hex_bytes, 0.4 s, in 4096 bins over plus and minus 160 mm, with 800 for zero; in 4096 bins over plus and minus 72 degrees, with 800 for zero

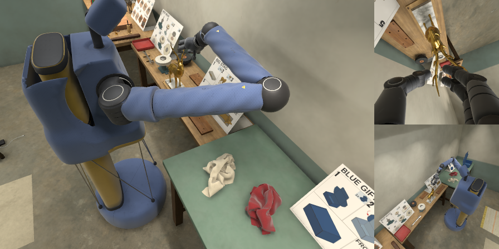R 9 651 1237, -33 63 70, -93 -34 -14, 24, tips 0 -24 176, 15 22 178, -15 23 178. Base. Camera 1773, 2 72 69, 100 -2 0

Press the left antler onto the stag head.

70E86D50D800800800AB58007C080080084D80080084D800800800800
